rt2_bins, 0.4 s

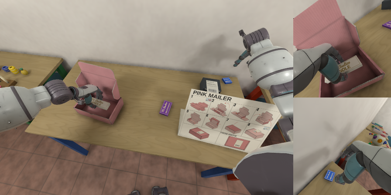R 672 -752 981, 20 -1 -98, -2 -100 1, 75, tips 22 10 153, 30 106 155, 6 106 155. L 588 220 883, -3 -6 -100, -88 48 0, 39, tips 22 -27 153, 30 -87 155, 5 -88 154. Base. Head -9 54. Camera 112 -12 1531, 58 -9 -81, -16 -99 0

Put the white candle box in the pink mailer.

0 128 128 128 128 128 128 93 128 128 128 128 128 128 128 128 128 132 128 76 127 129 127 203 128 128 128 128 128 128 128 128 128 128 128 128 128 128
